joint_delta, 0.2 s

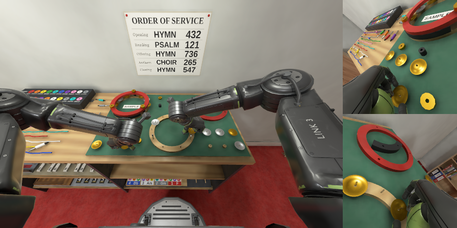R joints 99 15 -116 102 76 -96 152, 457 -107 24, 0 1 -100, 42 -91 -1, 30, tips 16 16 107, 16 78 107, 6 44 68, -10 42 59, -22 41 54. L joints 96 39 -116 130 63 -104 154, 374 216 22, -1 1 -100, -48 -88 -1, 23, tips 16 -20 106, 16 -74 107, 6 -43 71, -10 -40 63, -21 -39 57. Torso joints 345. Base. Head 0 46. Camera 103 1 515, 70 0 -72, 0 -100 0

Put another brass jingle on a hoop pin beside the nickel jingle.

R501501501501501499500501t499499500i500500500m500500505r500499505l500500502 L501502500501501499499485t500496499i500504499m500500497r500500497l501499498 B500500500
